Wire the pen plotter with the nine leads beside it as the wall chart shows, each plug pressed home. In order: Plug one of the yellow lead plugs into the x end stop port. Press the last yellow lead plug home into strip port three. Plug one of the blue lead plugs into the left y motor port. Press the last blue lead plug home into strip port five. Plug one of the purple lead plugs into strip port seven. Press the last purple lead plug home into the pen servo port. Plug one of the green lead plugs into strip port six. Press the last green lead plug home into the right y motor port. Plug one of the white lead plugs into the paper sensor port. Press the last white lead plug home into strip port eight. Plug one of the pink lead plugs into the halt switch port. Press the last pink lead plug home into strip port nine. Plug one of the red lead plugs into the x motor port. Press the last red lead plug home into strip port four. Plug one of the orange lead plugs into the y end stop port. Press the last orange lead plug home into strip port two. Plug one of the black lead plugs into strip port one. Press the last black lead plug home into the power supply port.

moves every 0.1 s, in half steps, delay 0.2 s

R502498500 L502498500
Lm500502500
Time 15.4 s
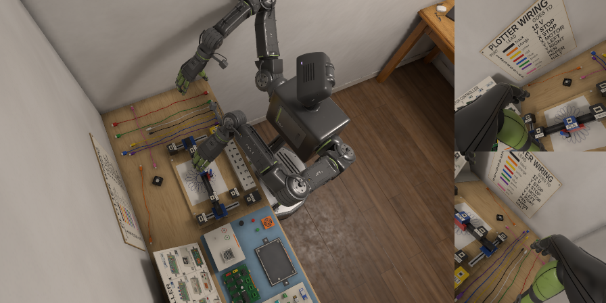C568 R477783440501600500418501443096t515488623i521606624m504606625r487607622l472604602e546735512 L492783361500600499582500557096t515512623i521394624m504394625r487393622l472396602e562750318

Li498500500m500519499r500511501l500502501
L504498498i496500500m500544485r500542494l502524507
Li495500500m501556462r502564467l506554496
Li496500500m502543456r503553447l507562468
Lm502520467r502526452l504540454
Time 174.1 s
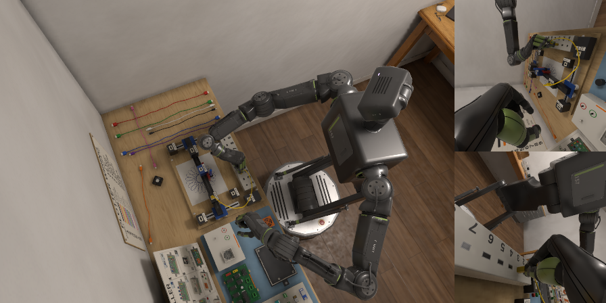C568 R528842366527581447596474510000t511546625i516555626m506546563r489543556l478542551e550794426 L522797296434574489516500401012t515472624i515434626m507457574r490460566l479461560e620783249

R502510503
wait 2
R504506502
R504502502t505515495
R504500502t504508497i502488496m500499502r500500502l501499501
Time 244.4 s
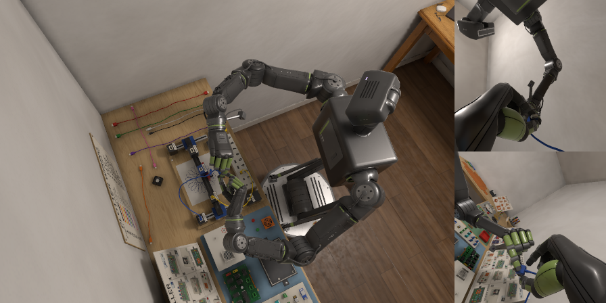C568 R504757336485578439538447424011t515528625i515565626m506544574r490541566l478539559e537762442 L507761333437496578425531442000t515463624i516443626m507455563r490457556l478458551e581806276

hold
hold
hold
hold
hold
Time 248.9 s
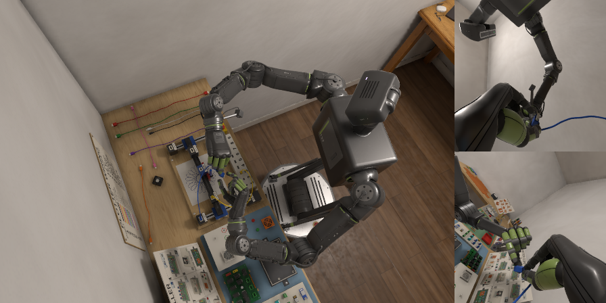C568 R504757337488579440537447424000t515540625i516552626m506544568r490542560l478540555e536761440 L509761331437496578426532441012t515472625i515434626m506457573r490458564l478460559e583807274

L529492474483476478500r500501501
L529492479478470474500
L527494480475466473500
L526494481474464471500
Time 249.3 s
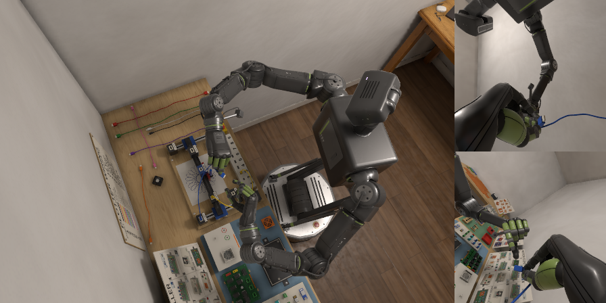C568 R504757336488579440537447424000t515540625i516552626m506544568r490542560l478540555e536761440 L515761323429510569437533430012t515472625i515434626m507457574r490459565l479461560e593804263

R507502508 L524502477475464468500
R514508517 L520514475474464467500
R523514528501500502500e508506537 L517528469473464469500
R532518535 L512542465473464469500
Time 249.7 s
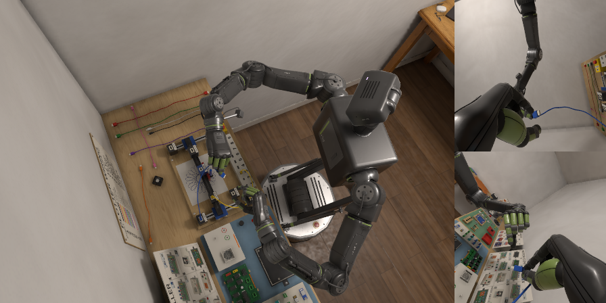C568 R504757337488579440537448424000t515540625i516552626m506544568r490542560l478540555e536761440 L520762317419538544465529411012t515472625i515434626m507457574r490460566l479461560e604792251

R537520541501502502500 L509556460476466470500
R540526546502502503500 L506568455478468474500e530474485
R545532550502500503500 L505574453483474478500
R551538556502500503500 L504570454486480483500
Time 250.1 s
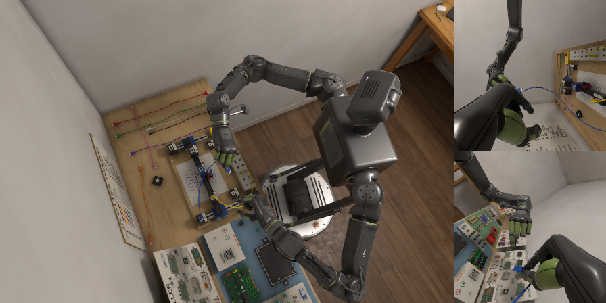C568 R510761343487579441537448423000t515540625i516552626m506544568r490542560l478540555e538763450 L522772308422562513496516401012t515472625i515434626m507457574r490460566l479461560e611782245

R551542561503500505500 L500566461488486486500
R549544562503500505500t500507498e540516574 L500558468492488491500
R548546560503502505500t500508498i501493498 L501546474494492494500e517504497
R547548561503502505500i501492498m500500499r500500499e547520565 L502536480495494496500e513500499
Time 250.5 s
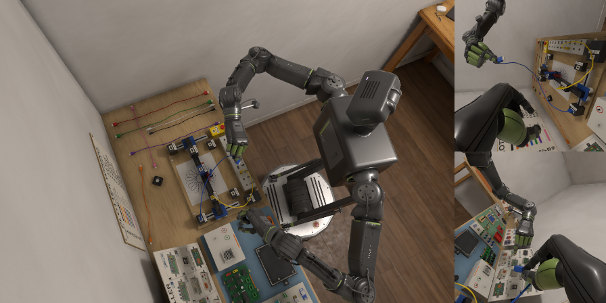C568 R520769355483580442539451422000t515540625i516552626m506544568r490542560l478540555e545768465 L523788297431572494513504401012t515472625i515434626m507457574r490460566l479461560e618780243

R544550560504502507500t500509497i501491497l500500499e550524559 L501520486496496498500e504494500
R539560560507502508500m500500498r500501498l500501498e554524557
R535558556506502510500e556514553
R529562555506502510500m500500498r500501498e556508549
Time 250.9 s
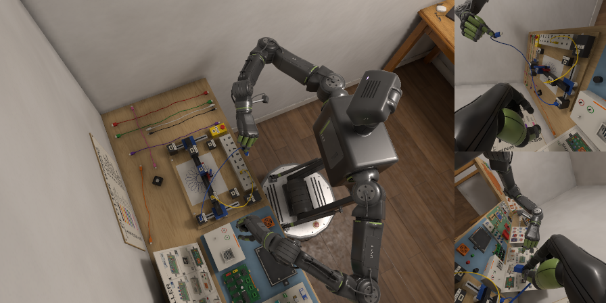C568 R529780368479580444539455420000t515540625i516552626m506544567r490542560l478540554e555772480 L523797292434574488518500402012t515472625i515434626m507457574r490460566l479461560e621781242

R521568553507502512500
R515572549507502512500
R508572546509504516500
R505576545510506517500
